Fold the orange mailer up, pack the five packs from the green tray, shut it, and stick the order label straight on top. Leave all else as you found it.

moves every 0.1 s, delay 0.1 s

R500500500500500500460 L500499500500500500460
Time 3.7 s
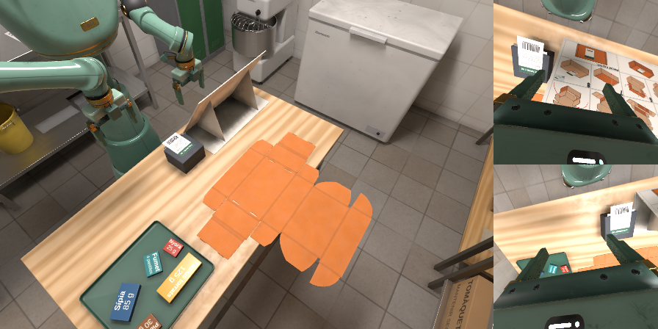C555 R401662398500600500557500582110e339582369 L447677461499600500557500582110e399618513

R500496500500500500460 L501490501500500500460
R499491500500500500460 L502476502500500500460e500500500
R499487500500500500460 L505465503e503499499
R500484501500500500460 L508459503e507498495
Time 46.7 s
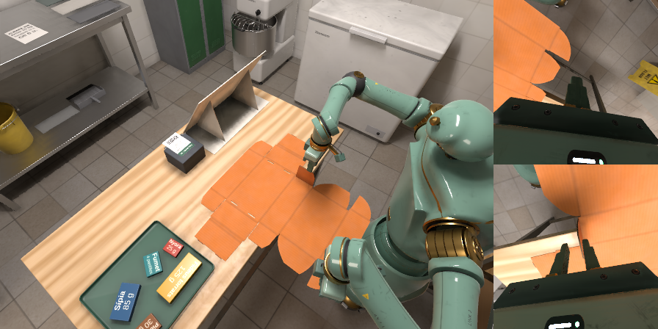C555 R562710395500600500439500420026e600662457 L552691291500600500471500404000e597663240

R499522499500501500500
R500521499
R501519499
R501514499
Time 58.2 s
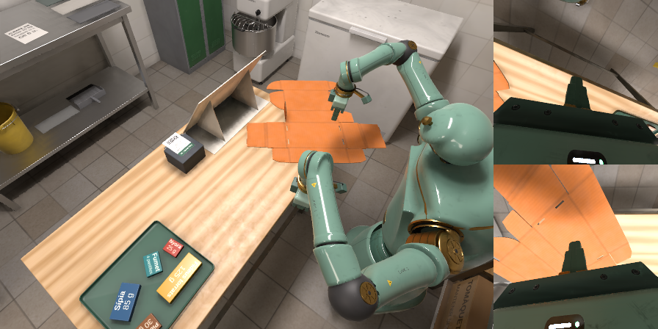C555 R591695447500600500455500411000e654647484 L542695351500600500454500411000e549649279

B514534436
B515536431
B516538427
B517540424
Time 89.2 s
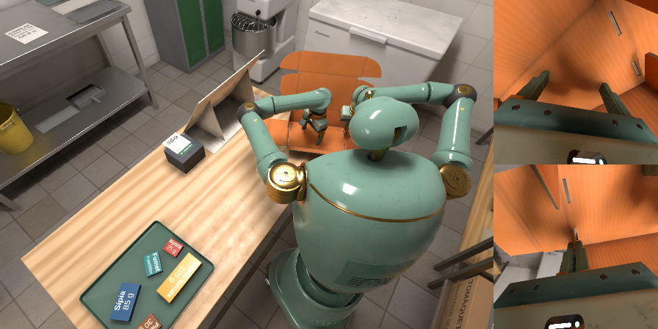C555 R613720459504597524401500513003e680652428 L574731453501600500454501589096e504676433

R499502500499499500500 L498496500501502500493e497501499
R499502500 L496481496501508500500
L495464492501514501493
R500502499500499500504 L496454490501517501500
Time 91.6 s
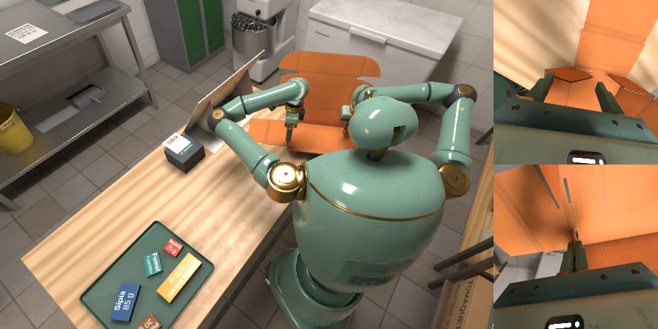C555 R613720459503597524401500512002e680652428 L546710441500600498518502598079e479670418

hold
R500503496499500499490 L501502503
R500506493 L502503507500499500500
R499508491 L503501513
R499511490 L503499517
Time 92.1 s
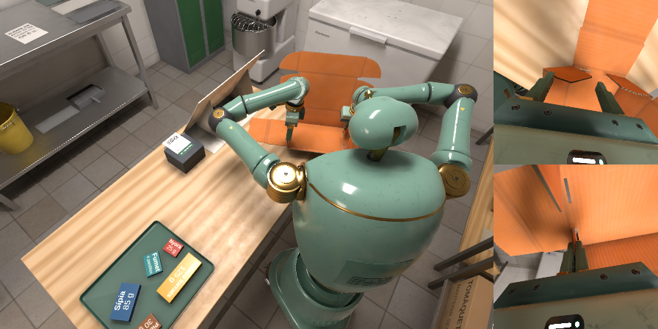C555 R613721457503597526401500513002e680652428 L547710443500600497517503598080e481670419

R498513491 L503500520
R498513491 L503502520
R499511493 L503504520
R499508496 L503506520
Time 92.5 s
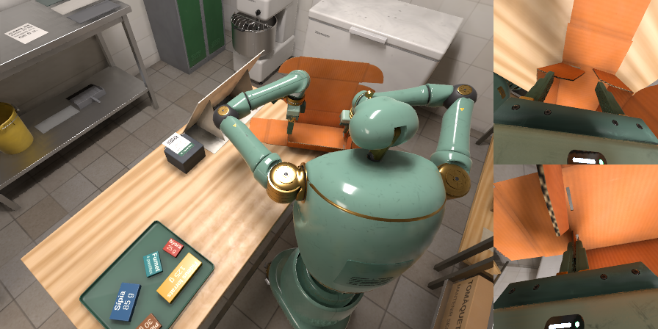C555 R612723455503597526401500513003e680653428 L548710451500600497517503598079e485670422

R499505498 L502508520
R499504498 L502509518
R499503498 L501509512e505512504
L501510507
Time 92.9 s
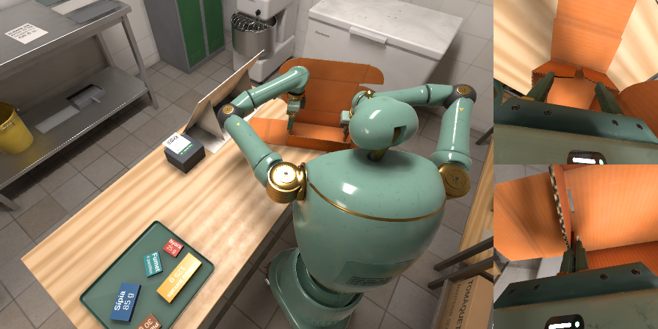C555 R612723455503597524401500513002e680653428 L549711458500600497517503598078e488672425

hold
R499504499499499500520 L500510504500500500496
L502510503
R499500500 L505509501
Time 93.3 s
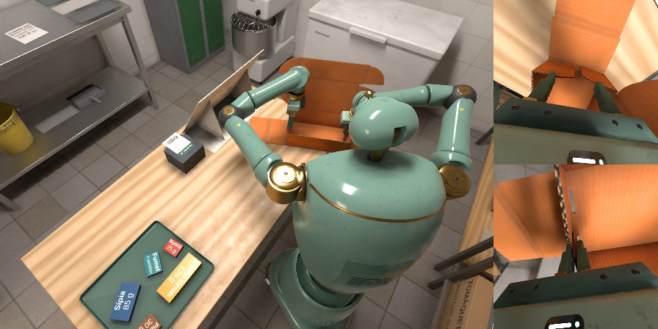C555 R612724454503597524401500512022e680653428 L550711459500600499517501599072e488672425

R499484497 L506509500
R500469493 L506509500499500500500
R503460490498501500500 L504509500
R510460488496501500500
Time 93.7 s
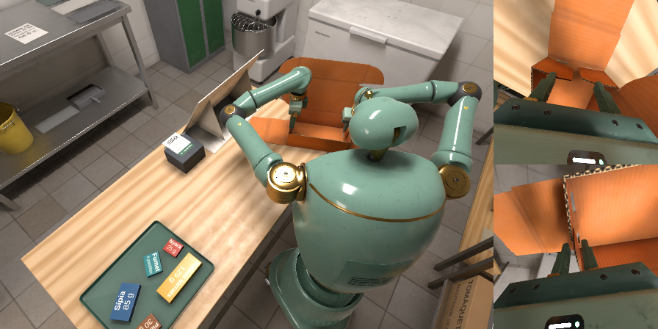C555 R613710450503597522401500513022e681646425 L552711458500600500517500599072e489672426

R527473487491502501500
R542488486486503502478
R550500487485503502500
R550508489487502501500
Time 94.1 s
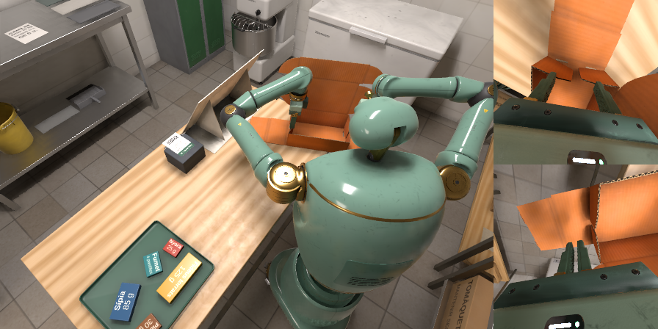C555 R628705445501600507401500516000e695644415 L552711458500600500517500599072e490672426

R547518492492501501500
R545526495
R542529496
R539529497
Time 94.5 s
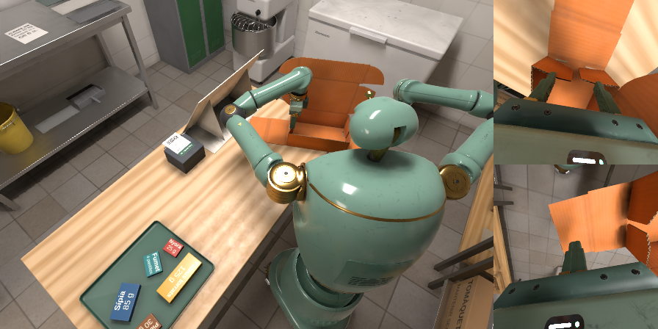C555 R648715442499600500401499517000e710655405 L552711458500600500517500599072e489672426

R533526498
R526521499
R515511500
R505503500
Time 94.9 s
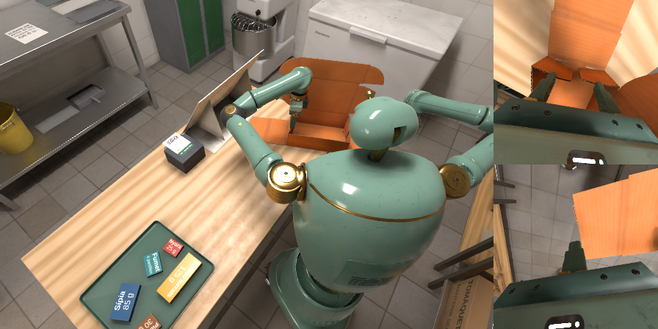C555 R659723441500600500401500517000e717662398 L552711458500600500517500599072e489672426

hold
hold
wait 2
R499501502
R499502502
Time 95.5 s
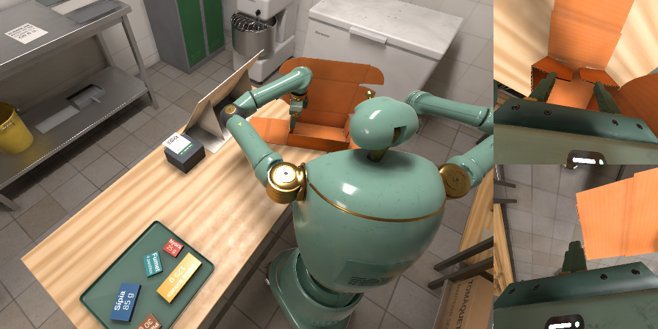C555 R659723441500600500401500517000e717662398 L552711458500600500517500599072e490672426

hold
hold
hold
R499509495500502500500 L500507500
R498518490500504500500
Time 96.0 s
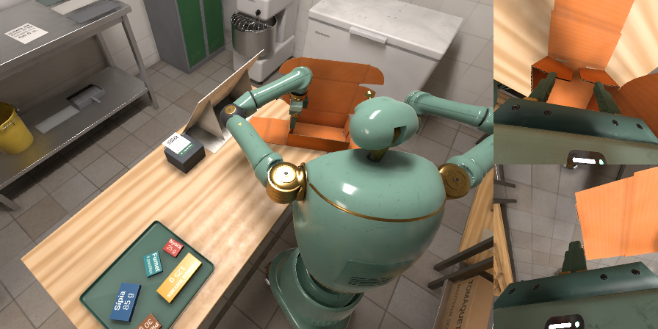C555 R659724441500600500401500517000e717663398 L552711458500600500517500599072e490672426

R498519493500504500500
R498515498
R497509501
R496504501
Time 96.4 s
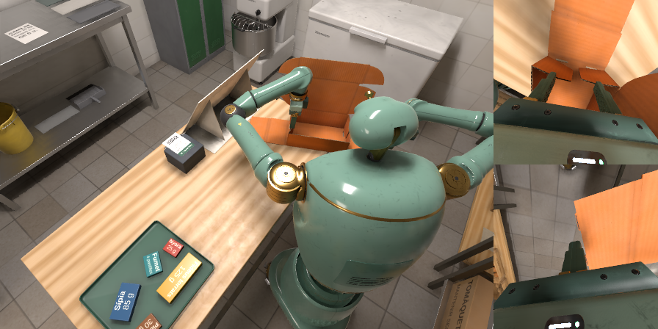C555 R658731438500600500402500521000e717665398 L552711458500600499517501599072e490672426

R496501501
R496501501
hold
hold
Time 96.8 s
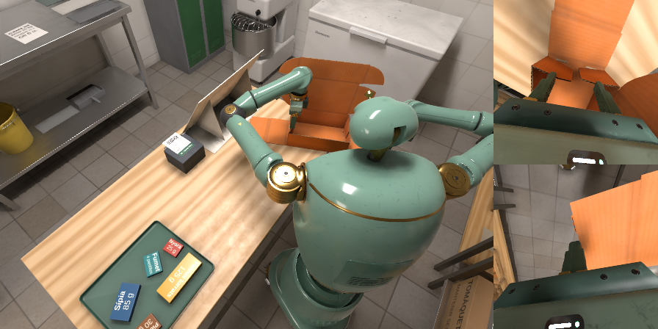C555 R657732439500600500402500521000e717665400 L552711458500600499517501599073e490672426

hold
R503493500
R506488500
R504497500
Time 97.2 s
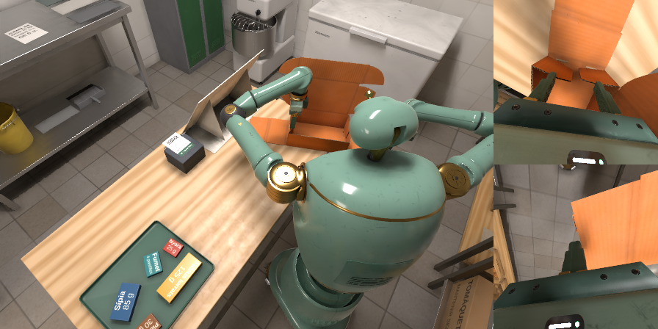C555 R658729438500600500402500521000e718664398 L552711458500600499517501599072e490672426

R500508500
R497508501
R495504502
R494501502
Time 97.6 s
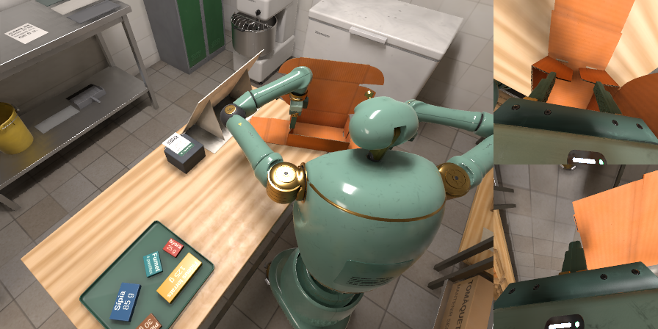C555 R657732439500600500402500521000e717665399 L552711458500600499517501599072e490672426

R495501502
R497500501500500500500
R497500501
hold
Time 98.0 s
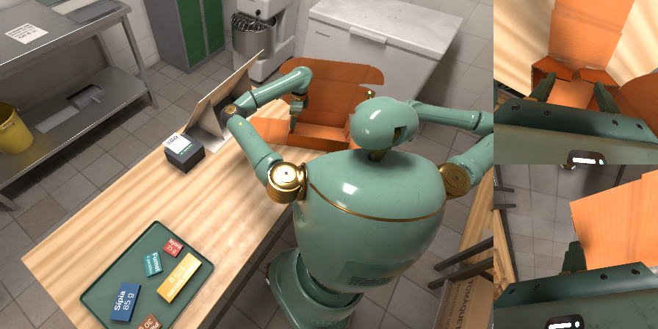C555 R657732439501600500402501521000e716665400 L552711458500600499517501599072e490672426

hold
R497493501501500507500
R496486502503500514500
R494481502504500518500
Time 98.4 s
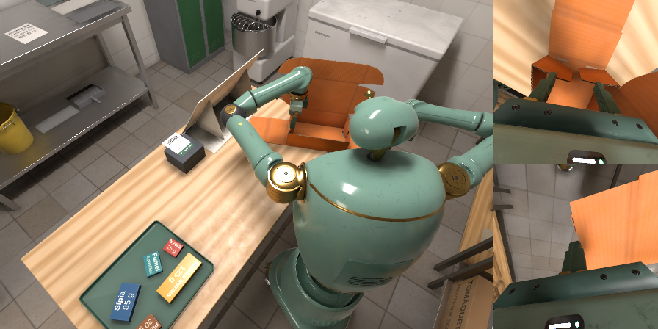C555 R656730439491600502403491521000e719666395 L552711458500600499517501599073e490672426

R492477502504500518500 L500507500
R489476502504500519500
R487479503504500518500
R484482504504500517500
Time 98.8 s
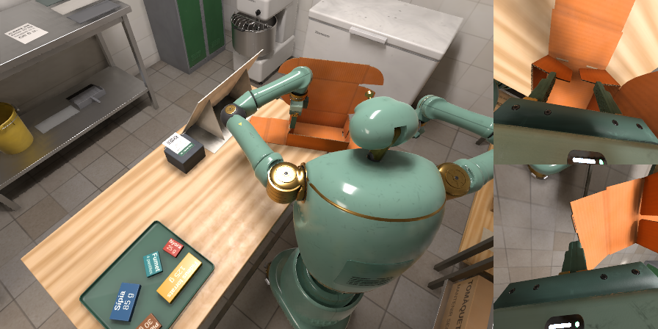C555 R653720440465594507408465519000e724669385 L552711458500600499517501599073e490672426

R483486505503500514500
R488493504502500509500
R495498502
hold
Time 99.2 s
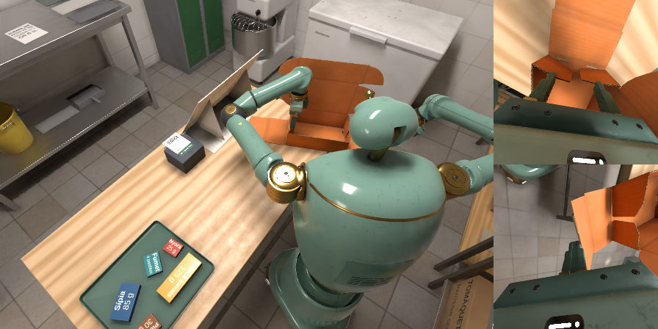C555 R648716441453588510414452518000e725670383 L552711458500600499517501599072e490672426

hold
R490486502500500502500
R480473504501500503500
R473472506500500500500
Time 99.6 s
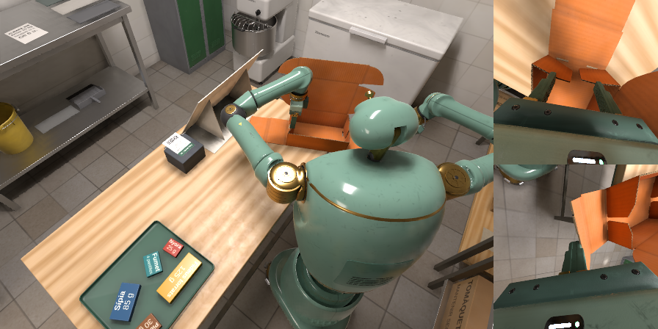C555 R644710441451586510415450518000e724668386 L552711458500600499517501599072e490672426

R473479506499500498540
R482488505500500498540
R493496502500500499540
R499500501500500500540
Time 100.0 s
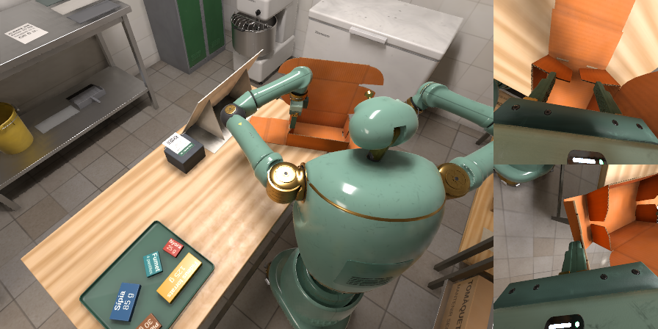C555 R637704443453588510414452518000e720664393 L552711458500600499517501599072e490672426

R499501501500500501540
R499501501500501500540
R499500501500501500540
R500500501500500500540
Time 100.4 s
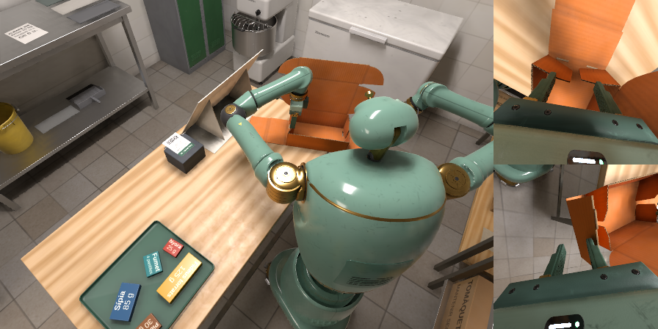C555 R637704443453588510414452519061e720664393 L552711458500600499517501599072e490672426

R500501501500500500525
hold
R496500502500500499500
R480496505499500495500e484484523
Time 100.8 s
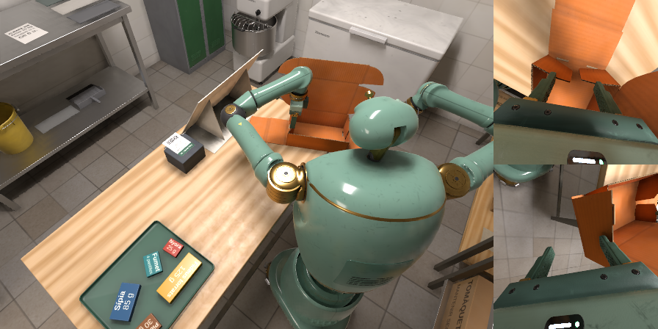C555 R636704443453588510414452518086e720664394 L552711458500600499517501599072e490672426

R463493509498500491500e468471541
R456494510497500489500
R458499509498500488500
R463503509500500488500
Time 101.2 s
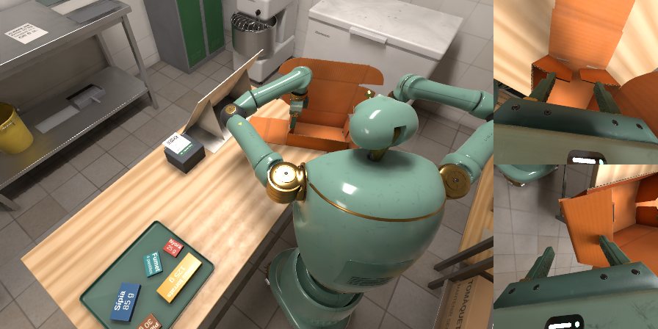C555 R620702447467594507408467520086e703651412 L552711458500600499517501599072e490672426

R470508508503500488500
R481512505505500490500
R490515503506500492500
R497518503506500494500
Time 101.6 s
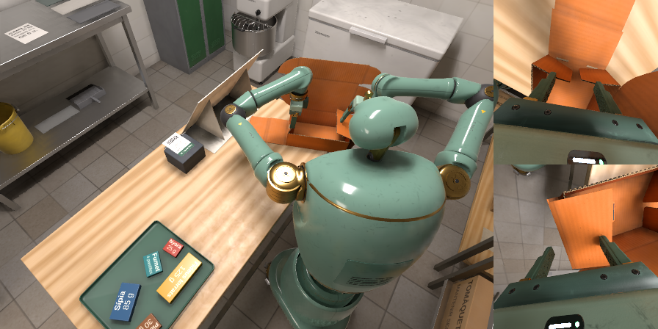C555 R611707449483597514404480519086e689645420 L552711458500600499517501599072e490672426

R498520505507500495500
R495520507509500495500
R493519507510501493477
R498521507509502490500
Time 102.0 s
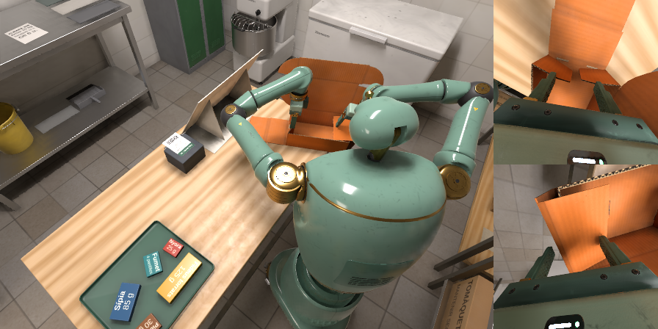C555 R608714451490596526403485517080e683645423 L552711458500600499517501599072e490672426

R506522507507503487464
R513521506505504486500
R511517506504504488486
R507511504503503491500
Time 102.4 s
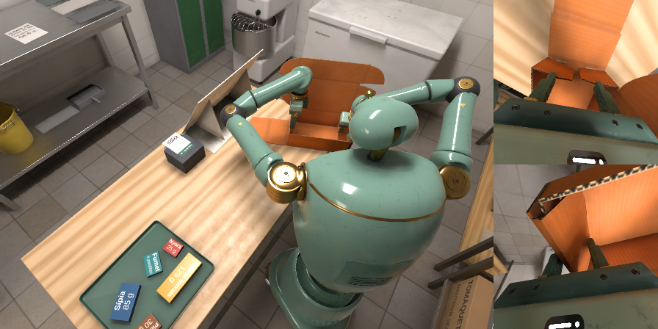C555 R612723454509593535402501521030e674644427 L552711458500600499517501599072e490672426

R504509501
hold
R501502500499500499500
hold
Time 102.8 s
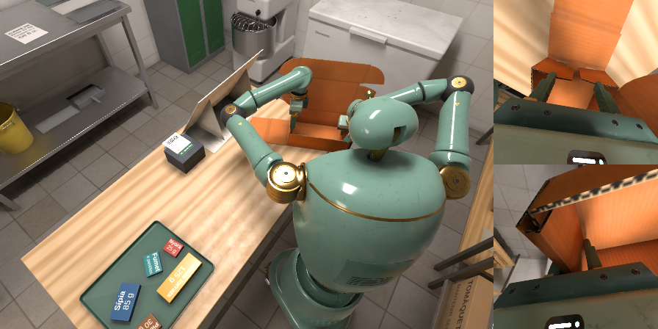C555 R613725454513593535403505523030e671644427 L552711458500600499517501599072e490672426

hold
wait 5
R501501500500500500494 L500505500
hold
hold
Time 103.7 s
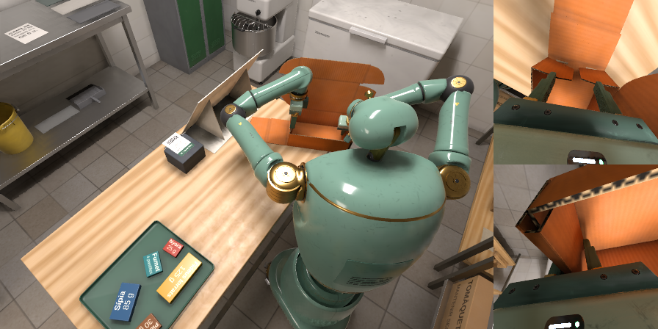C555 R613725454513593535403505523024e671644427 L552711458500600499517501599073e490672426

R500500501500500500494 L500504500
R501504502
R502508503500499500494
R502509503
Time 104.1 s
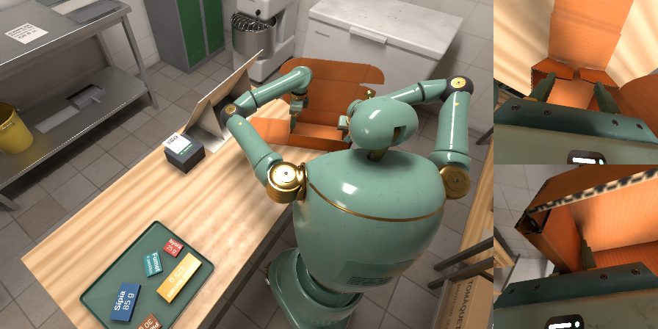C555 R613726454512593536403505522014e672645428 L552711458500600499517501599073e490672426

R502509502500500499495
R502509502
R503509502500501499495
hold
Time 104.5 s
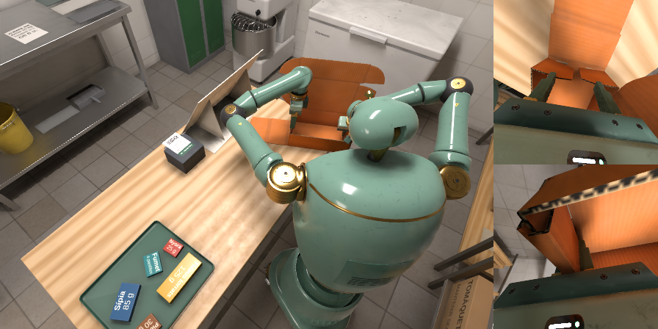C555 R613726454512593536402504521013e672645428 L552711458500600499517501599072e490672426

hold
R502505501
R501501501 L500502500500500500493
L498489499500499500500
R500500500 L493475496500497500500
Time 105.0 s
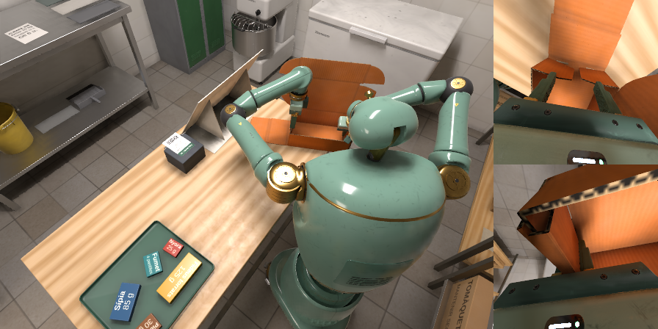C555 R613726455512593536402505521013e672645428 L552710458500600498516502599065e489670426

L484475491500491500493
L474487487500484500500
R500500500 L469494485500481500493
L468496483499481500500
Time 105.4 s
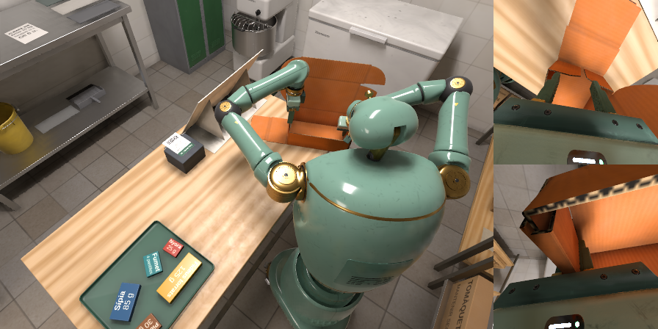C555 R613726454512593535403505522013e672645428 L544703455500600499500501600051e481664419

L468497481499481500493
L467498480500481500500
R500499500500498500500 L467500479500481500493
R498498501500495500500 L468501478499481500500
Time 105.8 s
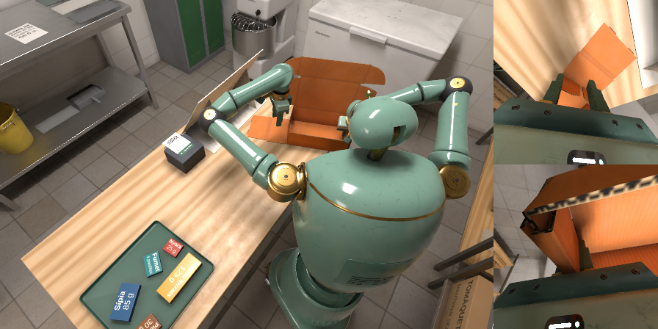C555 R613726455512593535402505521013e672645428 L528702445501600499468501595037e469662406

R494498502500491499500 L468502477499481500493
R490498504500488499500 L467502477500481501500
R485499506501486500500 L467502477500481501493
R482499509501485500500 L468503477499481500500
